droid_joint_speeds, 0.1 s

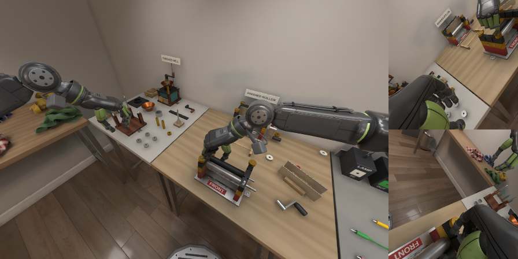R joints 99 41 -100 110 111 -50 -28, 403 -42 143, 0 0 -100, 0 100 0, 26, tips 15 15 124, 16 68 124, 7 43 74, -10 40 65, -21 39 59. L joints 107 75 -92 104 111 -68 -21, 451 306 232, 0 0 -100, -64 77 0, 30, tips 15 -24 125, 21 -69 126, 4 -69 126, -13 -69 122, -27 -71 109. Torso joints 435. Base. Camera 106 7 550, 74 6 -67, 8 -100 0

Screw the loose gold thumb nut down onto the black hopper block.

[0.01, 0.01, -0.01, 0.10, -0.06, 0.03, 0.10, 0.68, 0.000, 0.000, 0.000, -0.002, 0.023, 0.001, 0.000, 0.000, 0.000, 0.000, 0.000, 0.000, 0.000, 0.000, 0.000, 0.00, 0.00, 0.00, 0.00, 0.00, 0.00, 0.00, 0.69, 0.000, 0.000, 0.000, 0.000, 0.000, 0.000, 0.000, 0.000, 0.000, 0.000, 0.000, 0.000, 0.000, 0.000, 0.000, 0.000, 0.000, 0.000, 0.00]
